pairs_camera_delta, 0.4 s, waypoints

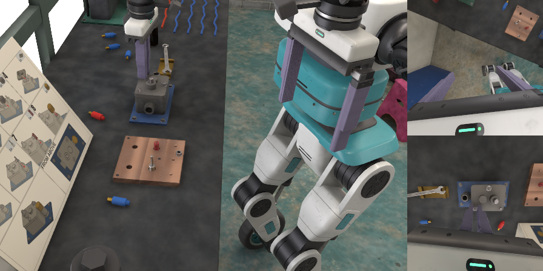R -163 -174 1219, -5 77 63, -21 61 -76, 13. L 173 -30 721, -6 77 63, -44 -59 68, 128. Base. Camera 727, 6 -77 -63

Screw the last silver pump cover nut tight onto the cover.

R: position x=+1 y=+0 z=+0 rotation rx=-0.2 ry=-0.2 rz=-0.1 grip=+15 | L: position x=+0 y=+0 z=+0 | base forward=+0 left=+0 turn_left=+0.0
